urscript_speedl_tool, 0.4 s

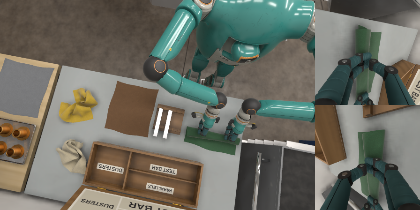R 229 911 9, -11 82 -56, 16 58 80, 0, tips 0 2 143, 12 1 145, -12 1 144. L 366 914 -18, -12 81 -57, -16 -58 -80, 0, tips 0 0 143, 12 1 144, -12 2 145. Base. Camera 1804, 0 99 17, 100 0 0

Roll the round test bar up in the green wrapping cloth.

speedl(in_tool([-0.001, -0.043, 0.020, 0.21, -0.01, 0.01]), a=5) # right
rq_move(255) # right
set_thumb([0.000, -0.026, 0.017]) # right
set_index([0.000, 0.020, 0.010]) # right
set_middle([0.000, 0.018, 0.010]) # right
speedl(in_tool([0.000, 0.033, 0.013, -0.23, 0.00, 0.01]), a=5) # left
rq_move(255) # left
set_thumb([0.000, -0.007, -0.005]) # left
set_index([0.000, 0.008, -0.003]) # left
set_middle([0.000, 0.005, -0.003]) # left
set_base([0.000, 0.000, 0.000])
